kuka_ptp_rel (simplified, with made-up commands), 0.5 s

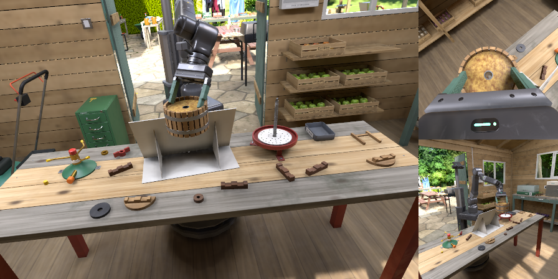R joints 26 28 76 150 -48 50, 588 -288 372, 28 -55 -79, -88 -47 1, 101. Torso joints 511. Base. Camera 1285 -595 663, -76 42 -50, 51 86 -7

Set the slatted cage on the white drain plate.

PTP_REL {A1 -11.19, A2 -5.67, A3 3.58, A4 -0.06, A5 -3.32, A6 1.70}
GRIP(109.5)
